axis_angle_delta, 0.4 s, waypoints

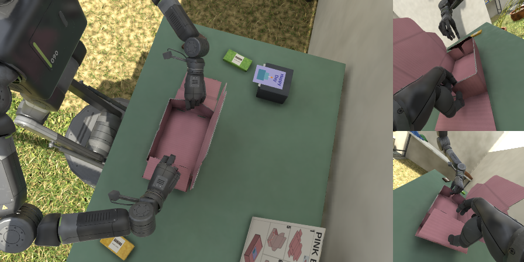R 415 -197 124, 0 34 -94, 11 93 34, 62, tips 15 9 124, 23 86 125, 7 85 125, -10 40 66, -22 39 59. L 408 80 39, 1 -30 -96, -30 91 -29, 0, tips 18 -36 106, 19 -51 107, 6 -45 63, -10 -43 55, -22 -42 50. Base. Camera 544 -384 1153, -7 32 -94, 96 29 3

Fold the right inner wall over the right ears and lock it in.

right position: 0.2 -2.5 -0.9; rotation: 1.00 -0.05 -0.01 12.0; gripper: 6.2; thumb: 0.0 0.0 0.0; index: 0.0 0.0 0.0; middle: 0.0 0.0 0.0; ring: 0.0 0.0 -0.1; little: 0.0 0.0 0.0
left position: -0.2 -0.2 -0.6; rotation: 0.07 0.94 -0.34 1.5; thumb: 0.3 -1.0 -0.5; index: 0.3 1.2 -0.9; middle: 0.0 0.0 0.0; ring: 0.0 0.1 0.1; little: 0.1 0.1 0.1
base: 0.0 0.0 0.0
